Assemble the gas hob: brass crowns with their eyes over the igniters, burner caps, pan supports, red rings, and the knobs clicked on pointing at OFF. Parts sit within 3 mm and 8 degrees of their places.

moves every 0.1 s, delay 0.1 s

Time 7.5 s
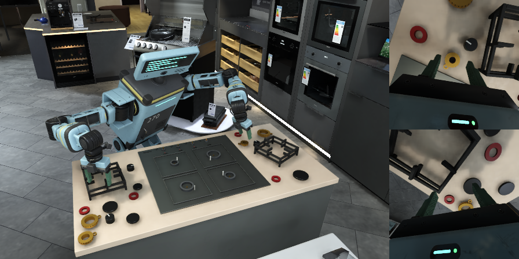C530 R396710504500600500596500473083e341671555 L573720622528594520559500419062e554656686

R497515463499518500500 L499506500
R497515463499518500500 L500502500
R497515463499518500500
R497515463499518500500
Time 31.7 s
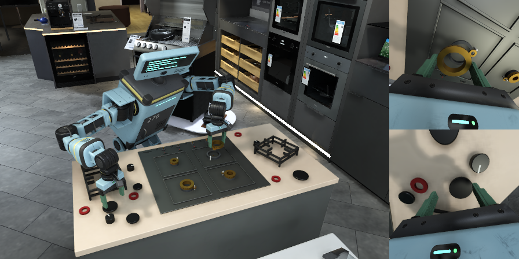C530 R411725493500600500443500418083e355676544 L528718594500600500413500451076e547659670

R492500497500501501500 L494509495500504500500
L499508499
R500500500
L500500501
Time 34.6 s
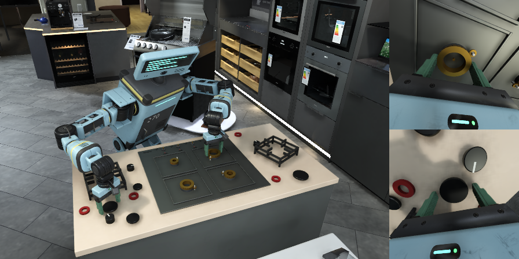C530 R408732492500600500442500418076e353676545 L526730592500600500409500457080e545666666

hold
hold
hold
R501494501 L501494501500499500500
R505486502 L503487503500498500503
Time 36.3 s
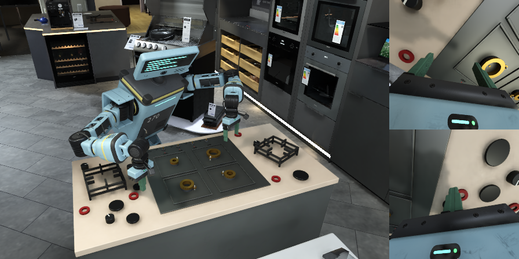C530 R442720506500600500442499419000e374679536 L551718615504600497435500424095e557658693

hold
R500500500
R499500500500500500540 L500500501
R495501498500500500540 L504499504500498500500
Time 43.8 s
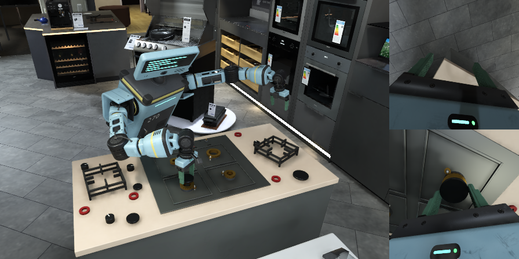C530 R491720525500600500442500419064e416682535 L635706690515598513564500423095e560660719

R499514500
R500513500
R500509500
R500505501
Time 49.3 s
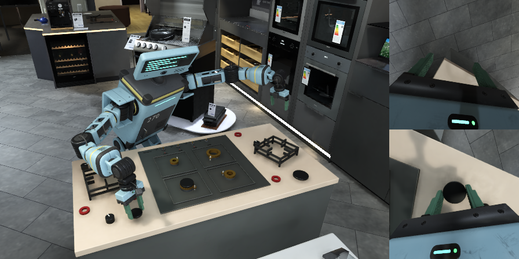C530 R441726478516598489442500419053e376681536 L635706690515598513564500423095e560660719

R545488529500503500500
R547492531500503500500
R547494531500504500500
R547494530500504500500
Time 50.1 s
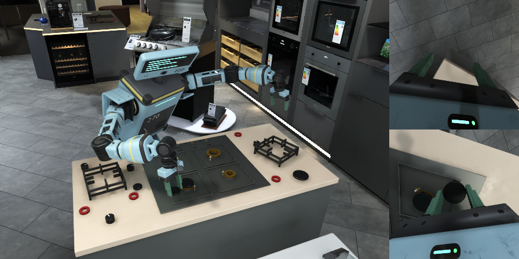C530 R481719503515598487434500425053e399682533 L635706690515598513564500423095e560660719

R547495531500503500500e542495505
R547496530500504500500e543497508
R547497530500504499500e544497510
R546497530500503499500
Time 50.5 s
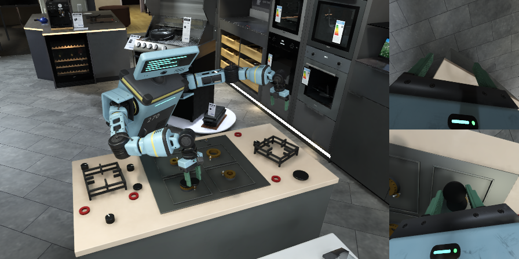C530 R499717515514598486430500428053e418681535 L635706690515598513564500423095e560660719

R546497530500503500500
R547497530500503500500
R548498531499503500500
R546498530499503499500
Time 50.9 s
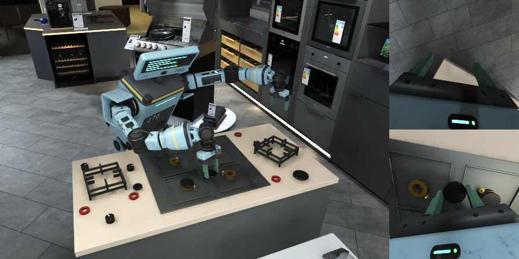C530 R522716530513598486426500432053e438679542 L635706690515598513564500423095e560660719

R544499529500503499500
R538501525500503500500
R530503520499502500500
R519507512
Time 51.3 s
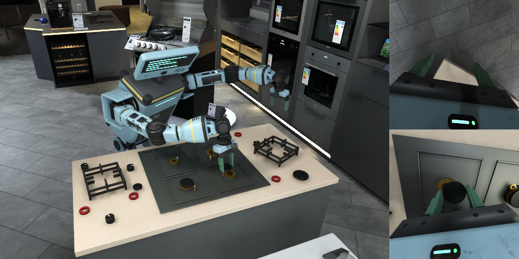C530 R540716542512598485423500436053e456676556 L635706690515598513564500423095e560660719

R508509505500501499500
R501507500
R500503500
R500501500
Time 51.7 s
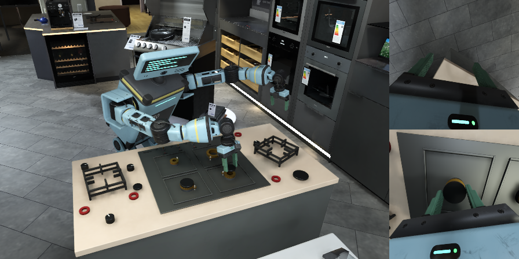C530 R543719544513598485423500437053e461677561 L635706690515598513564500423095e560660719

hold
hold
hold
R500505500498500500500
R500511500496500499500
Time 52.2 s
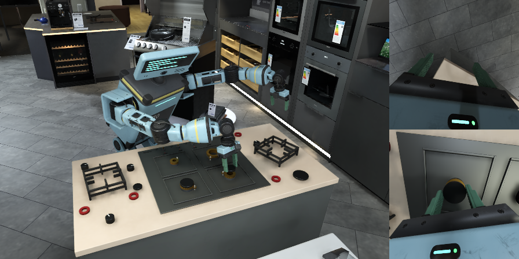C530 R544720544513598485423500437053e461677561 L635706690515598513564500423095e560660719

R500515499497500498500
R500515499498500498500
R500511500
R500505500
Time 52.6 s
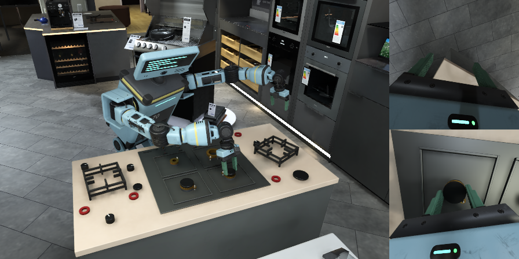C530 R544726544515597481423499437053e459681559 L635706690515598513564500423095e560660719

hold
hold
hold
R500498500
R500492500
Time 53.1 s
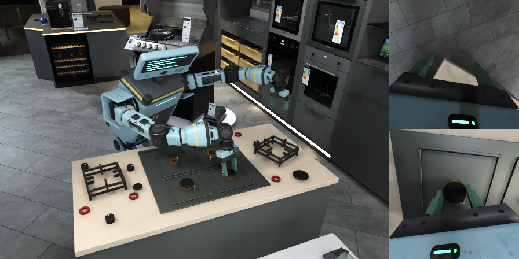C530 R544726544515597481423500437053e459681559 L635706690515598513564500423095e560660719

R501487500
R500486500
R500490500
R500494500
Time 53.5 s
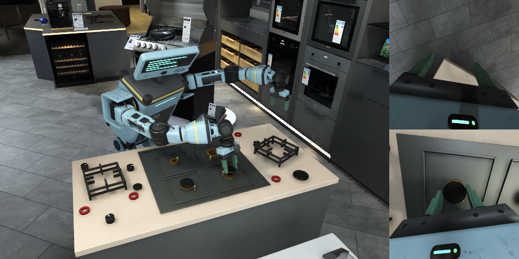C530 R544721544515597480423499437053e459679559 L635706690515598513564500423095e560660719

hold
R500498500
hold
hold
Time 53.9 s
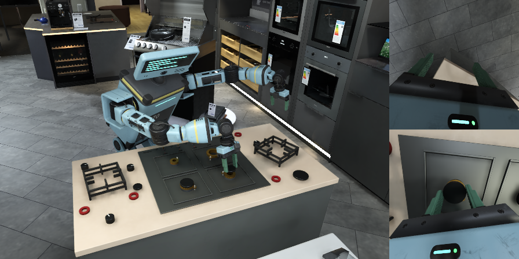C530 R544720544515597480423499437053e459678559 L635706690515598513564500423095e560660719

hold
R500505500
R499510500499500500500
R499514499
R500513499
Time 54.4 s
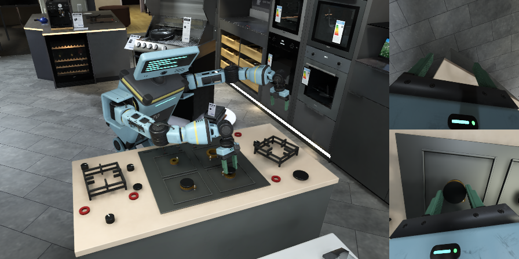C530 R544723544515597479423499437053e459679559 L635706690515598513564500423095e560660719

R500509500
R500504501
hold
hold
hold
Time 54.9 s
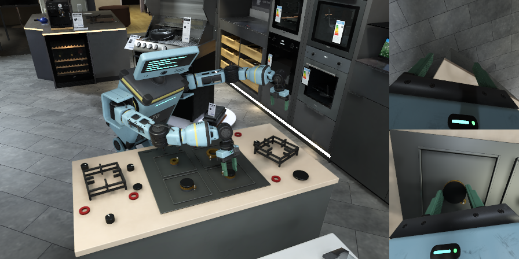C530 R544726543515597480423499437053e459681559 L635706690515598513564500423095e560660719

R500503500500500500517
hold
hold
hold
R500497500
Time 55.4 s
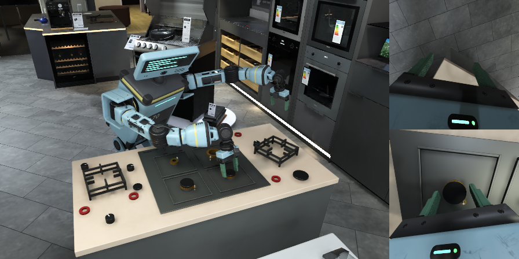C530 R544727543515597480423499437070e459681559 L635706690515598513564500423095e560660719

R499492500
R494487498501502501500
R485485494503507502500
R476487491505511503500
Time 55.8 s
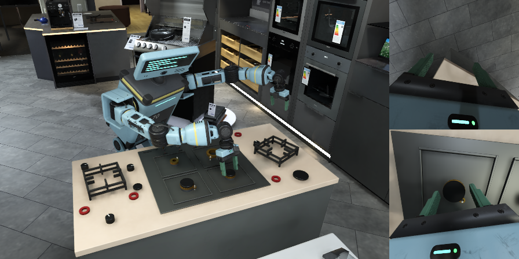C530 R543724543515597480422499438070e458680558 L635706690515598513564500423095e560660719

R470493489506514504500
R466497488507516504491
R465499488507516503500
R466500488507515503500
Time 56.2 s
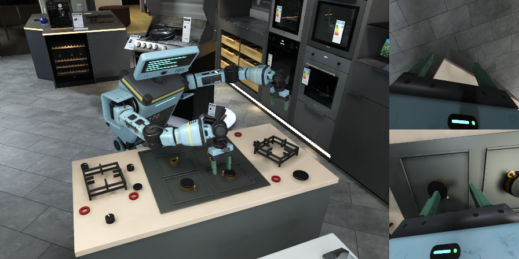C530 R530720539507599486411499454069e451679552 L635706690515598513564500423095e560660719

R466500488508515503500
R469501490507514502500
R474501491506512501500
R482501494504509501500
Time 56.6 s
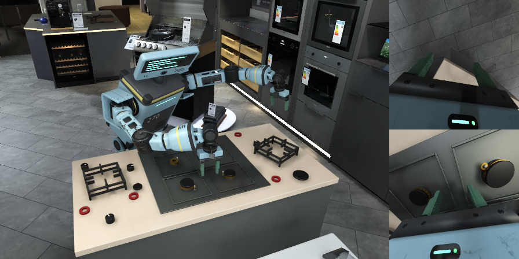C530 R516720534501600496403500475061e441681544 L635706690515598513564500423095e560660719

R490501497502505501500
R496501499
hold
R500500500501500500500
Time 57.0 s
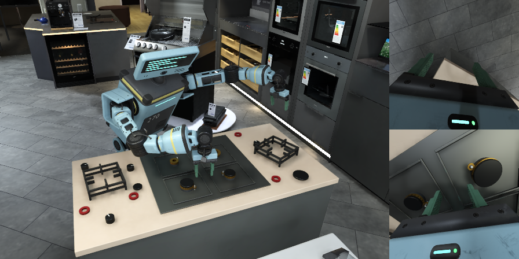C530 R511720532500600500401500484061e436683542 L635706690515598513564500423095e560660719

hold
hold
B500501497
B501504490
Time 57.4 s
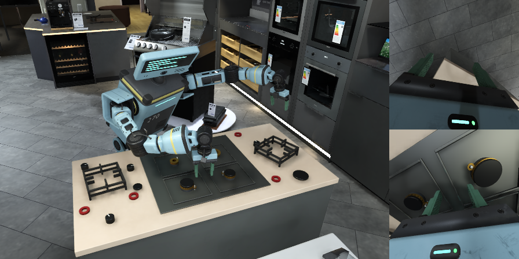C530 R511720532500600500401500484061e436683542 L635706690515598513564500423095e560660719

B503509479
B504515467
B506519456
B507523447
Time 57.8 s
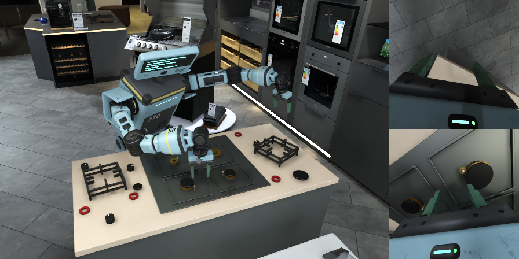C530 R505720529500600500401500490061e431683544 L639706680516598512559500419095e565660713

B508526439
B510529432
B511531428
B511533423
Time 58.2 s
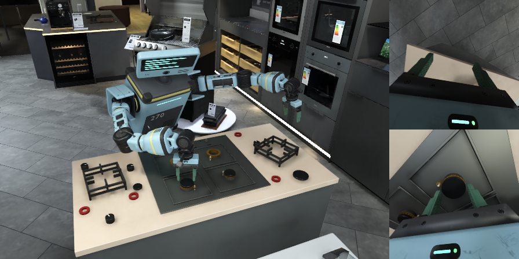C530 R487720523500600500400500507061e418683550 L646706647518598509544500410095e579660693

B511533421
B511533421
B511532424
B511530428
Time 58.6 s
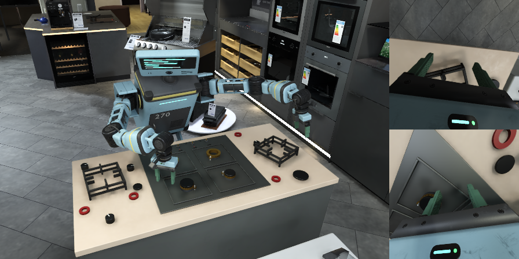C530 R466720520500600500404500528061e402683563 L647706609519598505524500403095e592660664

B510529432
B508526439
B507522447
B506518457
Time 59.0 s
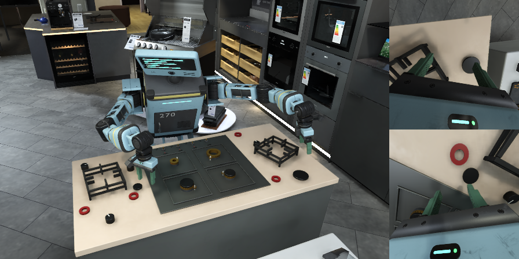C530 R442720522500600500413500550061e390683577 L638706566520598501501500400095e598660636

B504514466
B503509478
B501505490
hold
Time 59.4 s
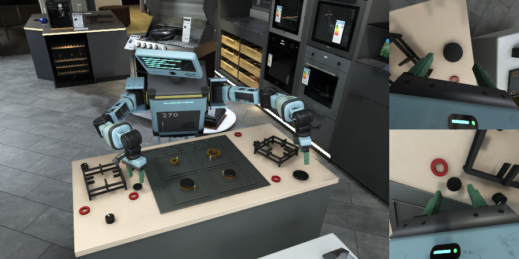C530 R432720524500600500419500558061e386683584 L632706548520598499491500400095e598660622

hold
hold
hold
hold
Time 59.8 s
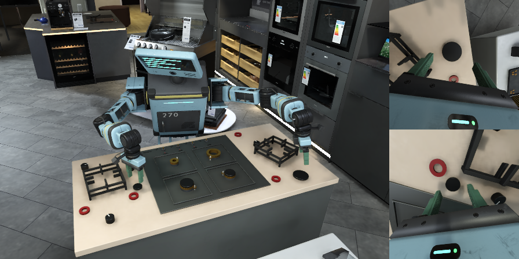C530 R431720525500600500419500559061e386683585 L631706547520598498490500400095e598660621

hold
R502504500
R504509500500499500500
R504511500
R502509500
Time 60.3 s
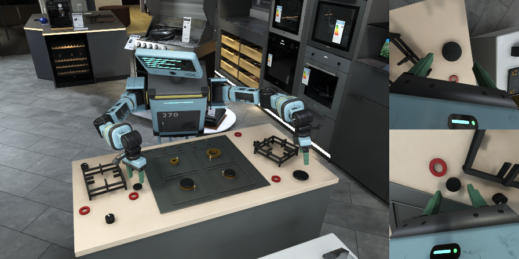C530 R432722525500600500419500558061e386683585 L631706547520598498490500400095e599660621

R501506500
R500503500
hold
hold
